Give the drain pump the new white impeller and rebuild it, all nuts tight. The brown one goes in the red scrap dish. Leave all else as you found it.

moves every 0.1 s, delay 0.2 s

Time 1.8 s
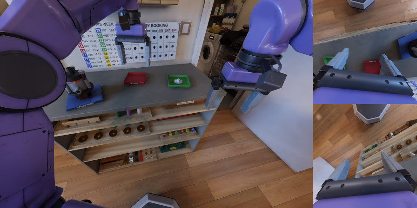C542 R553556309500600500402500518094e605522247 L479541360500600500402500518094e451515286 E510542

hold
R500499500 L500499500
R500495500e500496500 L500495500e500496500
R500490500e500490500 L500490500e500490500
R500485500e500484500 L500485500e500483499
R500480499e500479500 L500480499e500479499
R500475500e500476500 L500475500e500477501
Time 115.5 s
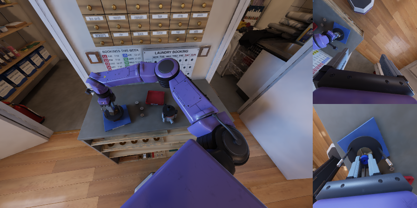C551 R431633352500600500485500599023e512559340 L389539300500600500423500436094e427513231 E460550

R501500500500425500500
R501500500500425500500
R501500500500426500500
R501500500500426500500
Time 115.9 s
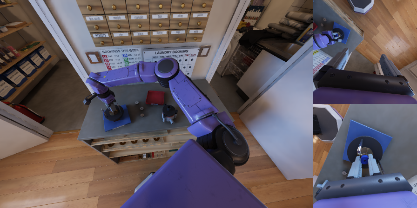C551 R431632352500600500413500550023e511558340 L389539300500600500423500436094e427513231 E460550

R501500500500426501500
R501500500500429501500
R501500500500450500500
R501500500500474500500
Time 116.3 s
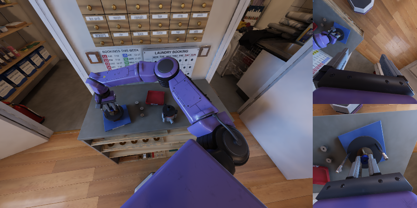C551 R431632352500600500407500464023e511558339 L389539300500600500423500436094e427513231 E460550

hold
hold
hold
R501500500500525500515
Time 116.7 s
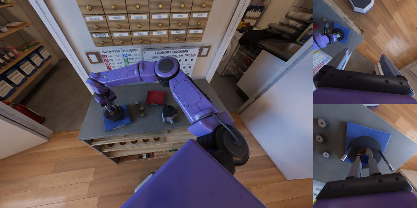C551 R431632352500600500432500427023e512557340 L389539300500600500423500436094e427513231 E460550

R501500500500550500500
R500499500500570500500
R500499500500574500500
R499499500500575500500
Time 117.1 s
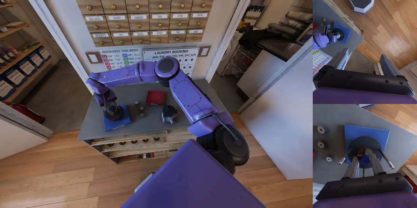C551 R431633352500600501416500445038e512557340 L389539300500600500423500436094e427513231 E460550

R500500500500575500500
R500500500500575500500
R500500499500574500500
R500500499500574500500
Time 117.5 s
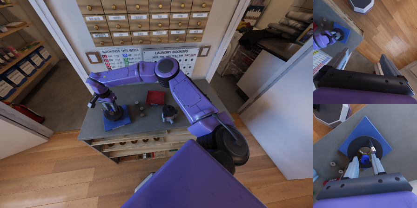C551 R431632352500600500405500531038e511558340 L389539300500600500423500436094e427513231 E460550

R500500499500574500500
R500500500500575500500
R500500500500575500500
R500500501501574500500
